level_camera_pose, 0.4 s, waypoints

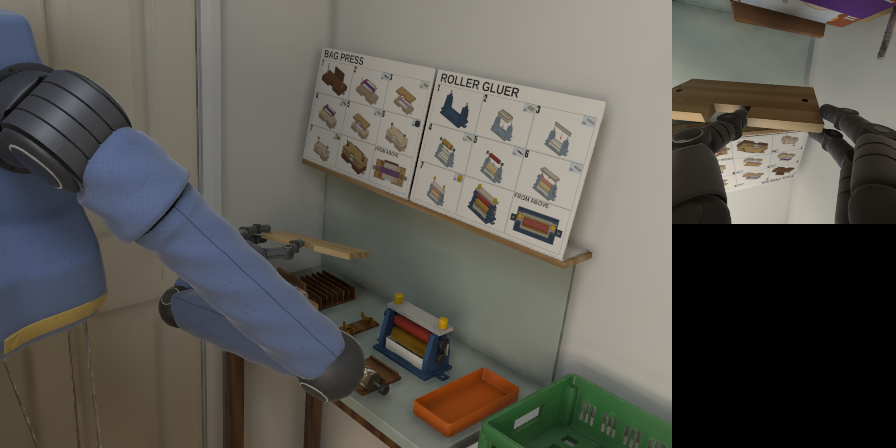R -109 640 1588, 55 3 83, -83 2 55, 84, tips 0 -57 177, 15 56 178, -15 45 178. Base. Camera 837, 2 35 94, 100 -5 0
R473660647555503583417502555084t500500500i500500500m500500500 B500500500

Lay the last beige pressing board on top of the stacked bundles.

R449675653578470555443502582070t500517499i500480498m500496500
